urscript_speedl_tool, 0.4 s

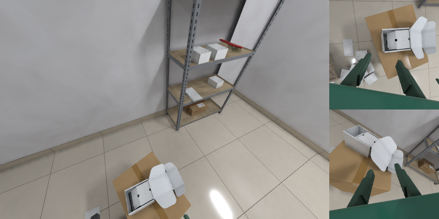R 89 778 -38, -47 50 73, 47 -56 69, 53. L -221 705 -42, 1 93 38, 100 -4 8, 66. Base. Head 0 47. Camera 1477, 0 73 68, 100 0 0

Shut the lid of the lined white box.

speedl(in_tool([-0.011, -0.026, 0.036, -0.09, -0.01, -0.11]), a=5) # right
rq_move(139) # right
speedl(in_tool([-0.012, -0.010, 0.035, 0.07, 0.05, -0.21]), a=5) # left
rq_move(104) # left
set_base([0.000, 0.000, 0.000])
set_head([0.00, 0.00])
